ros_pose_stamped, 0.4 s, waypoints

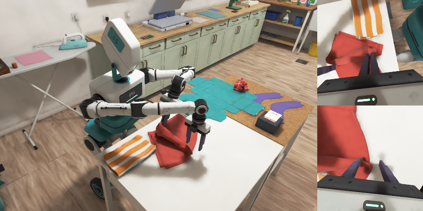R 592 -2 217, 0 0 -100, 99 -14 0, 71. L 374 14 252, -7 -39 -92, -98 19 -1, 6. Base. Camera 903 -832 1099, -45 67 -59, 82 58 3
right_pose: {position: {x: 0.5921, y: -0.0019, z: 0.2166}, orientation: {x: 0.755, y: 0.656, z: 0.000, w: 0.001}}
right_gripper: {position: 0.0708}
left_pose: {position: {x: 0.3742, y: 0.0144, z: 0.2522}, orientation: {x: 0.621, y: -0.758, z: 0.129, w: 0.153}}
left_gripper: {position: 0.0056}
base: {forward: 0.0000, left: 0.0000, turn_left: 0.000}

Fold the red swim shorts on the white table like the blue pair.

right_pose: {position: {x: 0.5922, y: -0.0020, z: 0.2128}, orientation: {x: 0.755, y: 0.656, z: 0.000, w: 0.001}}
left_pose: {position: {x: 0.3657, y: 0.0071, z: 0.2352}, orientation: {x: 0.620, y: -0.756, z: 0.136, w: 0.158}}
left_gripper: {position: 0.0044}
base: {forward: 0.0000, left: -0.0002, turn_left: 0.000}
